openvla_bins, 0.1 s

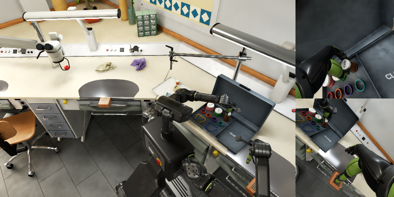R 556 292 1052, 6 70 71, 63 -58 52, 96, tips 15 -12 123, 21 106 124, 4 106 125, -13 107 122, -28 104 102. L 598 109 1459, 6 70 71, -77 48 -42, 30, tips 14 -23 124, 24 -68 126, 6 -69 126, -10 -43 56, -22 -42 51. Base. Camera 1235, -6 -70 -71

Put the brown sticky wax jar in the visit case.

128 128 128 128 128 128 255 128 128 128 128 128 128 128 128 128 128 128 128 128 128 128 128 128 128 128 128 128 40 128 128 128 128 128 128 128 128 128 128 128 128 128 128 128 128 128 128
